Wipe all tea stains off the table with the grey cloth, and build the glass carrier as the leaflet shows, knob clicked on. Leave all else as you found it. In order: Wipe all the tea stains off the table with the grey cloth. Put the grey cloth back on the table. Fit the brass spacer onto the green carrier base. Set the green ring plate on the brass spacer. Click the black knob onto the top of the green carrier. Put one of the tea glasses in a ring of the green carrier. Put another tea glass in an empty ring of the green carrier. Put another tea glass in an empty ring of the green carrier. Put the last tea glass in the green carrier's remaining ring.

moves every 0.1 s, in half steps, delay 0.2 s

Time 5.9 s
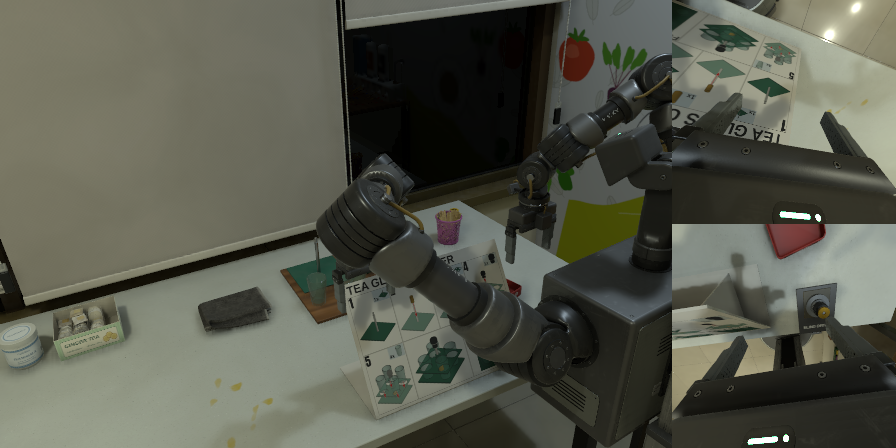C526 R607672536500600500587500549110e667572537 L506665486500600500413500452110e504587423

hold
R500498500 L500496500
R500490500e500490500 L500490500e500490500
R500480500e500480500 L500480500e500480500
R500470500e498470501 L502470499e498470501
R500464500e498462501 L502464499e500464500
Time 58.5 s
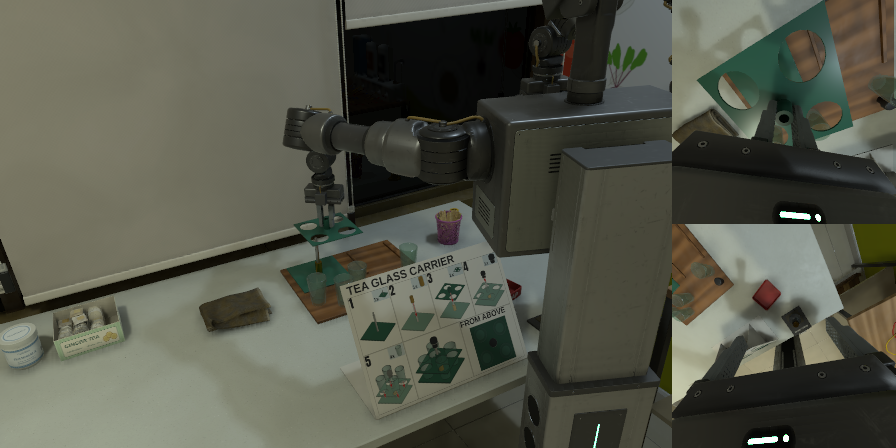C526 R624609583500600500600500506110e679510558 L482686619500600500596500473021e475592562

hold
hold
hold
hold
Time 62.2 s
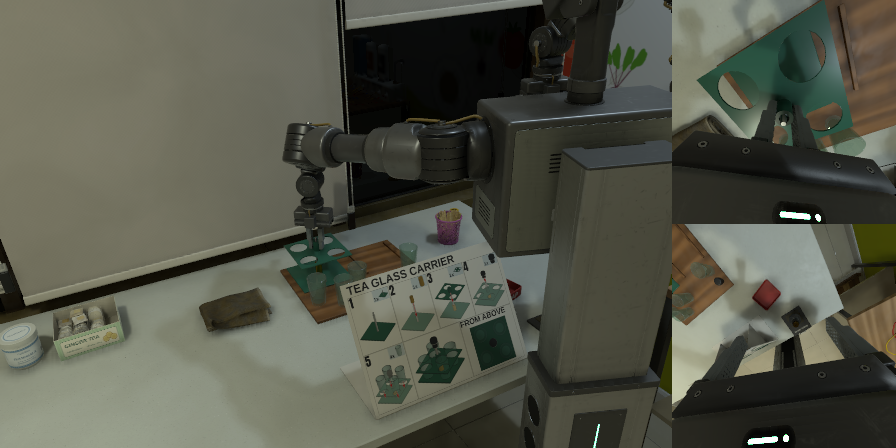C526 R624609582500600500600500506110e679510558 L472702615500600501596500473021e476603562

L501516497
L501504497500500500525
hold
hold
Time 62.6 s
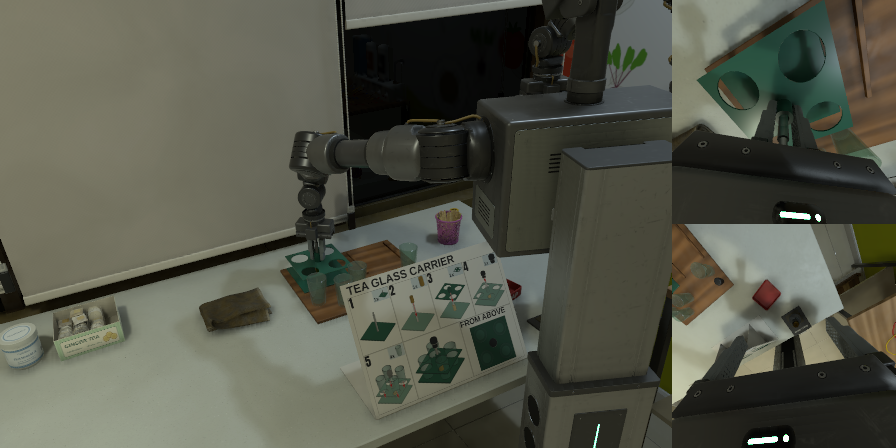C526 R624609583500600500600500506110e679510558 L472712615500600500596500473021e479608564

hold
hold
hold
hold
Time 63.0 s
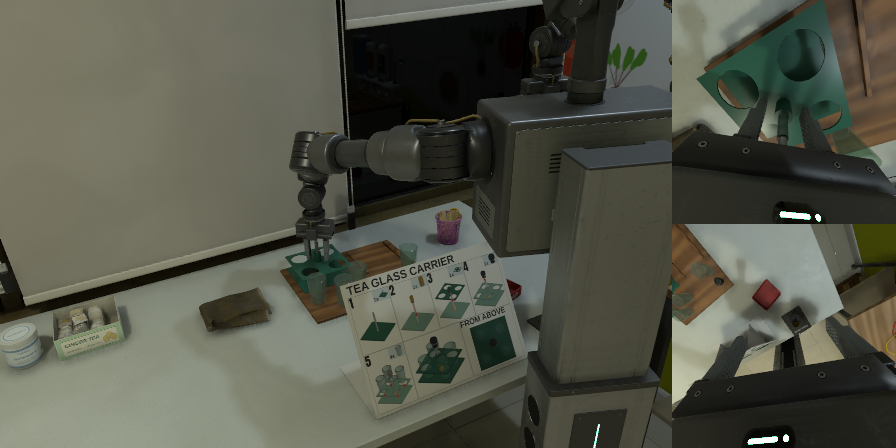C526 R624609582500600500600500506110e679510558 L473712615500600500596500473046e479608564

L500500500
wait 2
L500470500
L500440500
L500420500
L503416498500500500512
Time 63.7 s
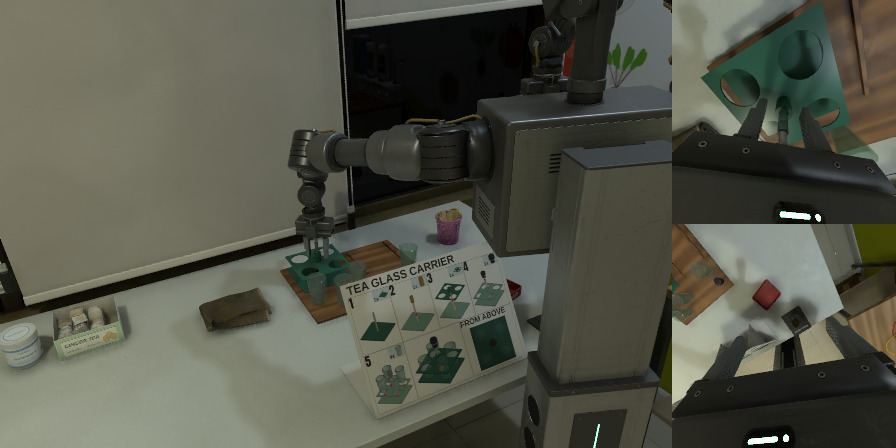C526 R624609583500600500600500506110e679510558 L472708615500600500596500473046e478607563

L515416497500498500500
L530426494500494500500
L561458490500490500500
L586490485500484500500e500492500
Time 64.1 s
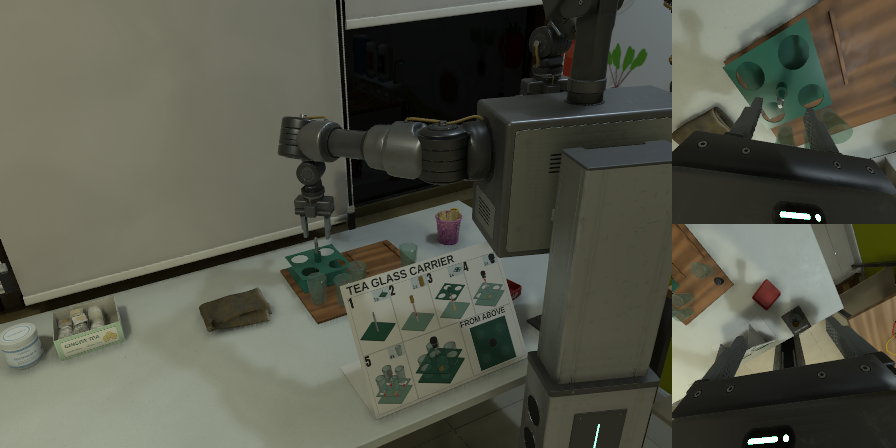C526 R624609582500600500600500506110e679510558 L474690615500600500597500474058e473597560

L601512482499480498500e508506509
L602522483499480498500e516514516
L604528482499482498500
L599526481500482500500
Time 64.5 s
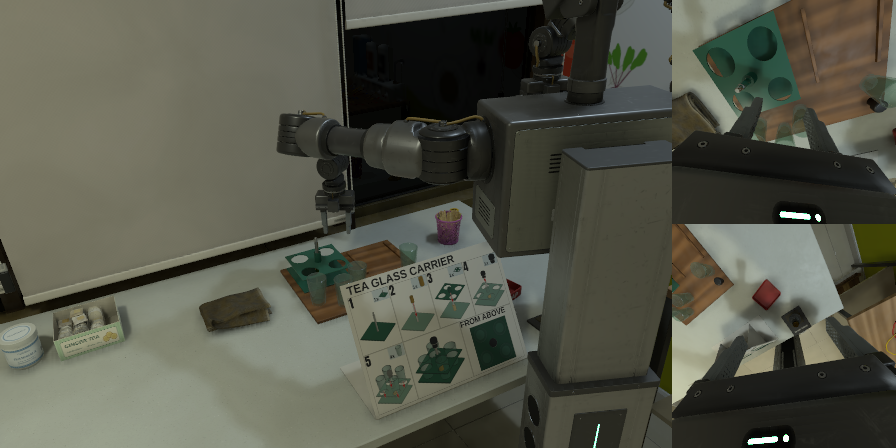C526 R624609582500600500600500506110e679510558 L492689611500600500599500486058e473594559

L599526481500480500500
L601526482500480500500
L603526481499480498500
L601526482499480498500
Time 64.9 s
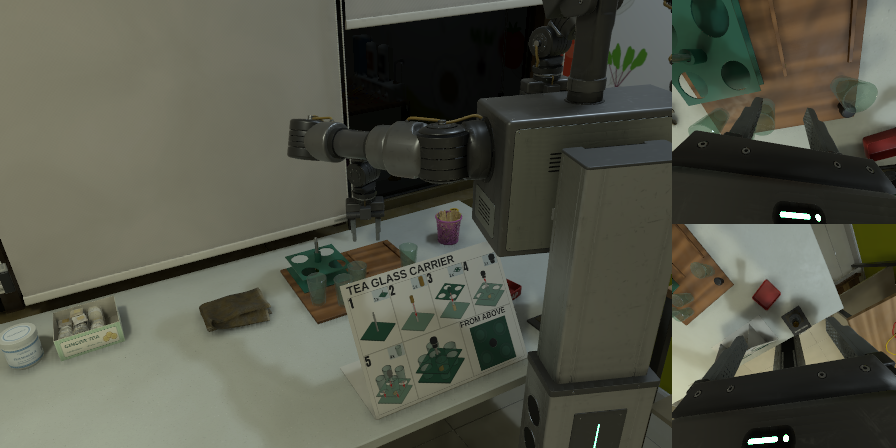C526 R624609582500600500600500506110e679509558 L514694608499600500600501500058e478599565

L599526481500482500500e551524540
L599526481500482500500
L595530483500482500500
L589538485500482500500
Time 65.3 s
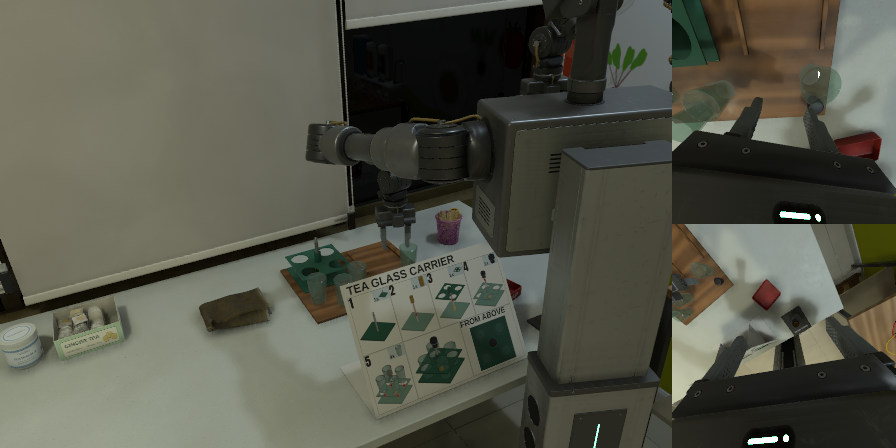C526 R624610582500600500600500506110e679510558 L535700604499600500599500514058e488605573

L560548488502488499500
L528550495502494499500
L508532497
L500512500
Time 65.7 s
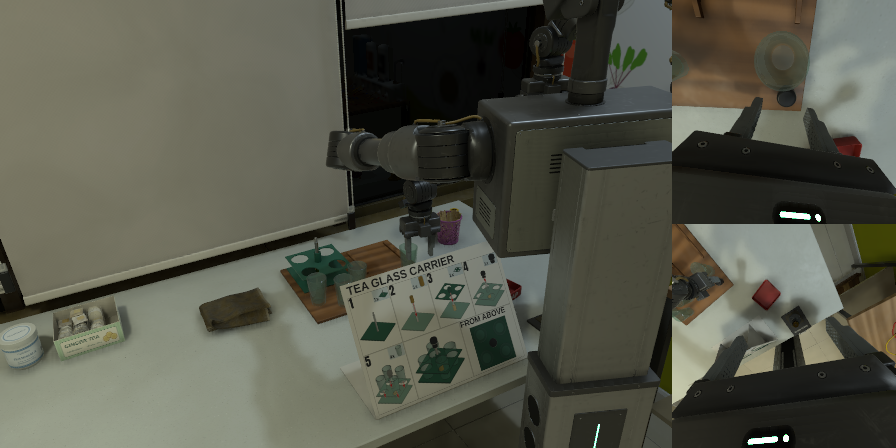C526 R625609583500600500600500506110e679510557 L551709601499600501597500524058e500613579

hold
hold
hold
hold
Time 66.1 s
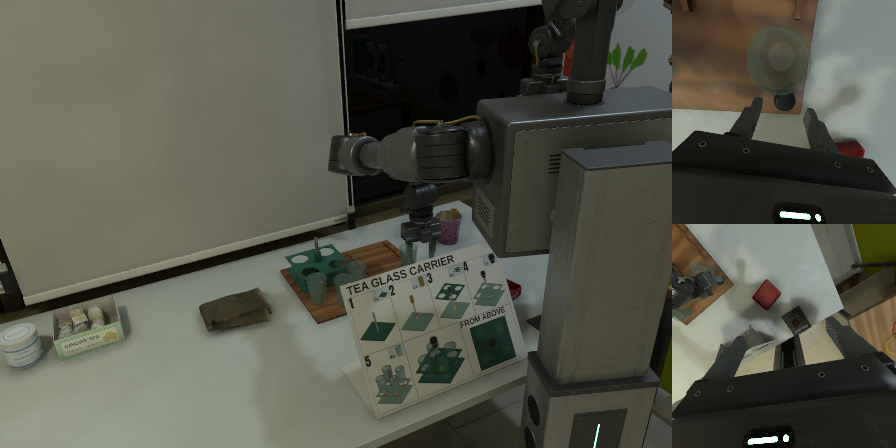C526 R624609582500600500600500506110e679510558 L551712601500600501597500525058e501616579

hold
hold
hold
hold
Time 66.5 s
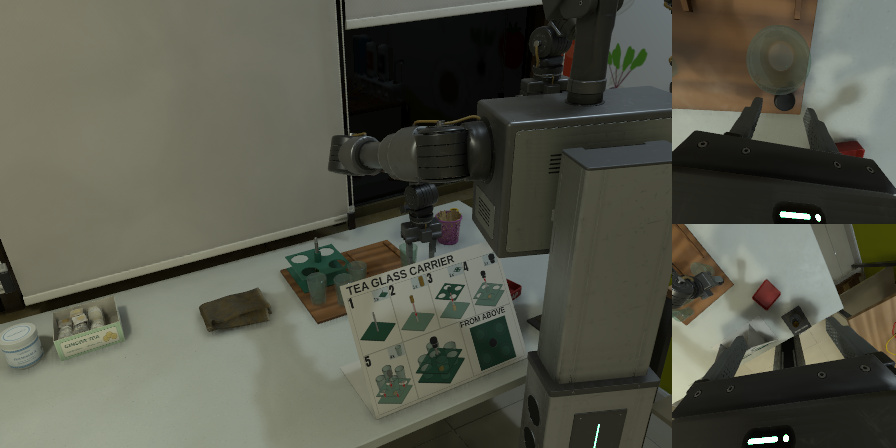C526 R624609582500600500600500506110e679510558 L551712601500600501597500525058e501616579

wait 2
L500520500
L500540500
L500548500497500499500
L501540502
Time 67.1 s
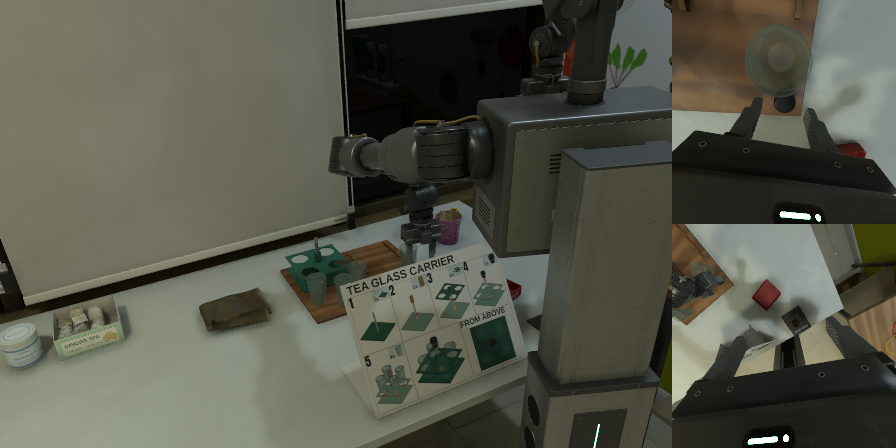C526 R624609582500600500600500506110e679510558 L551715601500600500597500525058e502617579

L501524502
hold
hold
L502498499502500499460
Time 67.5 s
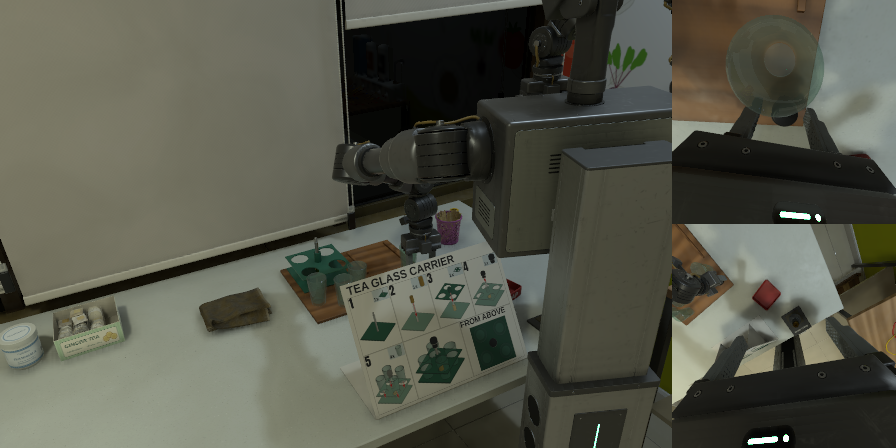C526 R624609583500600500600500506110e679510558 L551722602500600499597500525058e504622578

L500500500500500500460
L500500500500500500460
L500500500500500500460
L500500500500500500460
